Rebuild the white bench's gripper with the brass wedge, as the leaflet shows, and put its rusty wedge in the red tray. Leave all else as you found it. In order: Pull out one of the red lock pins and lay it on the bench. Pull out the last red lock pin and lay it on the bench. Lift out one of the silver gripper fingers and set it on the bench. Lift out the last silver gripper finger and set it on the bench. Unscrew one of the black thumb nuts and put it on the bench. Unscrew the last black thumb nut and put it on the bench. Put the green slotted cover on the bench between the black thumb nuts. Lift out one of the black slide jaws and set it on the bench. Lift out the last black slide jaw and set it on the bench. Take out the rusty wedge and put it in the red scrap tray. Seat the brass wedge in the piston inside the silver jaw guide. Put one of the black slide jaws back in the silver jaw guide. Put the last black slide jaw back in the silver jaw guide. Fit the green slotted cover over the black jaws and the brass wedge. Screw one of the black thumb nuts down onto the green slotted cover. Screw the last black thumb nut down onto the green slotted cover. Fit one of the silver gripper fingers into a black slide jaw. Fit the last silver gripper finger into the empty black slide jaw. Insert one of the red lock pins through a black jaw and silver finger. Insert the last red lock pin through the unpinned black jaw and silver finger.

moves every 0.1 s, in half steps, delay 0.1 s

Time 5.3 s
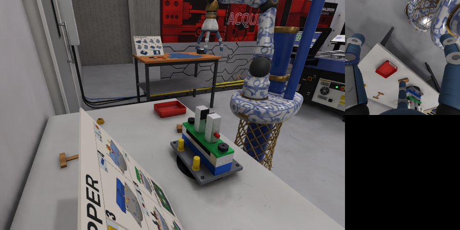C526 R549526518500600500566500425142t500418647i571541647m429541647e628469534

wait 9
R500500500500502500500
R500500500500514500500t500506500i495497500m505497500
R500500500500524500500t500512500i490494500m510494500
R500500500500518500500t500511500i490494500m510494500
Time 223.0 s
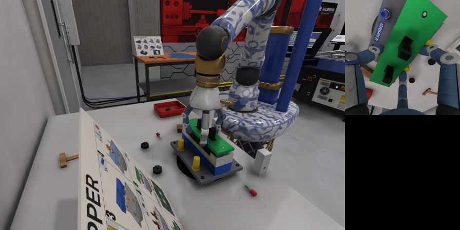C526 R522570362500600501409500459070t500454647i535521646m465521646e572478419

R499500498
R501500497i496494499m504494499
hold
R500500500
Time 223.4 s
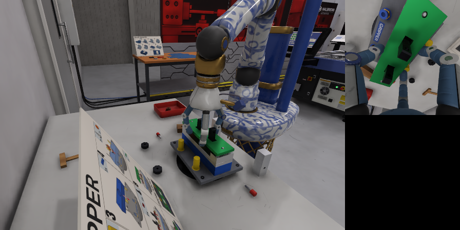C526 R522570362500600501409501459068t500454647i533522646m467522646e572479418

R499502503
Ri498494499m503493499
hold
R500500500
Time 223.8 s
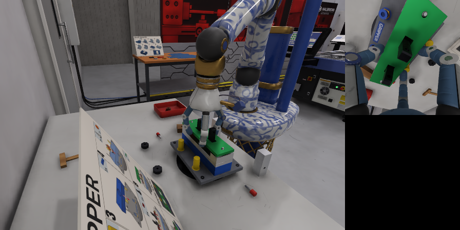C526 R522571362500600501409501459068t500454647i533522646m467522646e572479418

hold
hold
R500500500
R500504500t500507499i498495499m502495499
R500504500t500502500i499498500m500498500
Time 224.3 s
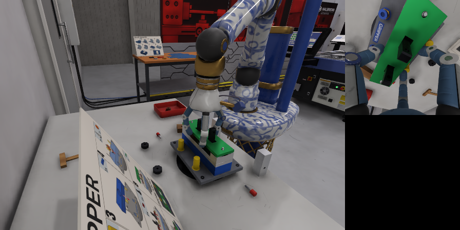C526 R522571362500600501409501459068t500454647i534521646m467521646e572479418

Rt500499500i501500500m499500500
Rt500499500i501501500m499501500
R501500502t500499500i502501500m498501500
Rt500498500i503501500m497501500
Rt500495500i508503500m492503500
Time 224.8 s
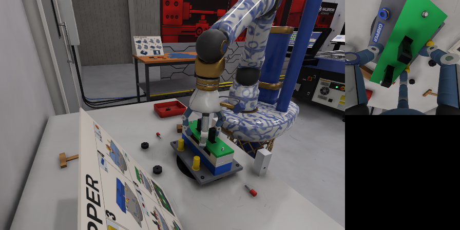C526 R522572362500600501409501459072t500452647i535523646m466523646e572479418

Ri509504500m490504500
Rt500498499i507502500m493502500
Rt500501499
hold
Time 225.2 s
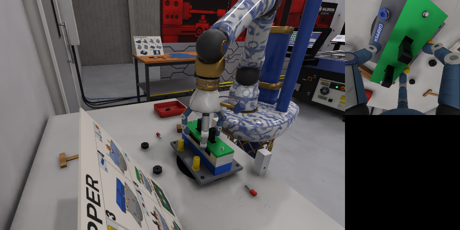C526 R522572362500600501409501459086t500448646i543526646m457526646e572479418

Rt500501500
R500498500
R500490500
R500482500
R500476500
R500468500t500503500i497498500m502498500
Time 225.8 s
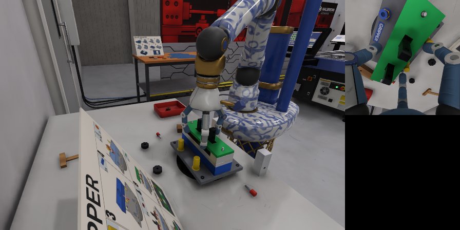C526 R522570362500600501409500459085t500449646i544525646m456526646e572478419

R500450500t500509500i493496500m507495500
R498436501500496500500t500512500i489494500m510494500
R487446505500484500500t500512500i490494500m510494500
R475464510502470499500t500512500i490494500m510494500
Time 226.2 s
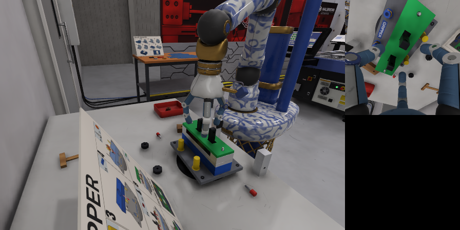C526 R522560362500600500409500458071t500457646i538522646m462522646e573477422

R470482513502464499500t500512500i490494500m510494500
R472490512500462500500t500501500i498499500m502499500
R473494513500462500500t500504499i494496498m506497498
R470496513500464500500t500503500i497498500m503498500
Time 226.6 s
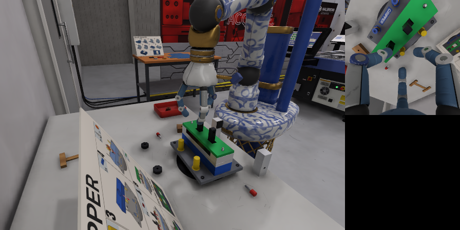C526 R516555364500600501422501437047t500470646i527516646m472516647e570476423

R470498513500464500500t500502500i498499500m503499500
R470498513500462500500t500504499i495497499m506497499
R472498512500462500500t500499500i501501500m499500500e487506498
R472500512500464500500t500503499i497498499m503498499e489506497
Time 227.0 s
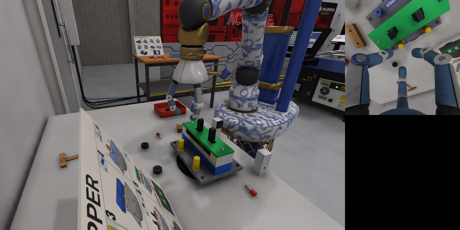C526 R510554367500600501442501418040t500472646i524514646m476514646e566477424

R473502513500464500500t500500501i500500501m499500501
R471502514500462500500t500501500i498499500m502499500
R470504513500462500500t500504499i494497498m506497498
R470508513500464500500t500500501i501500501m499501501
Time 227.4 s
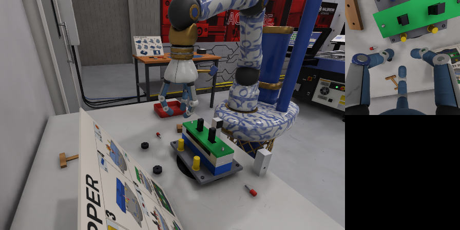C526 R504554370500600501467501406037t500473646i523513646m477513646e563478424

R470510513500464500500t500499501i502501501
R470510513500462500500
R472512512500462500500
R472516512500462500500
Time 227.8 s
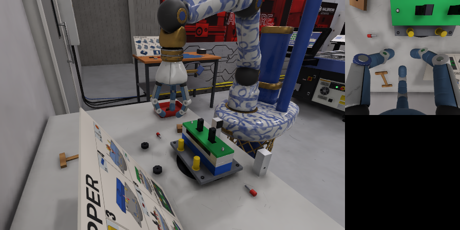C526 R497557372500600501498501400037t500473647i523513646m477514647e557480424

R471520514500464500500
R471524514500464500500
R470526513498462501500
R472530512498462501500
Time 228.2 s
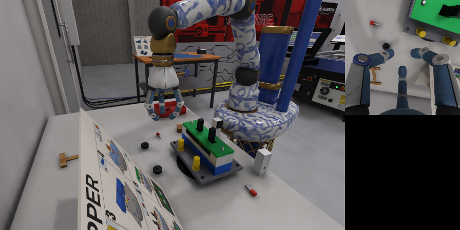C526 R491561375500600501525501403038t500473647i523513646m476514647e552482424

R471534514500462500500
R470538513501464502500
R470542513500464500500
R472544512500462500500
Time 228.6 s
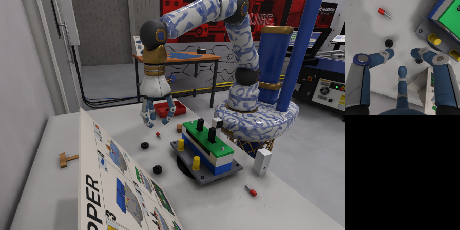C526 R486568377500600501547501412038t500473647i523513646m476514647e548485424

R470544513500462500500
R472546512498464501500
R473546513498464501500
R475546512500468500500
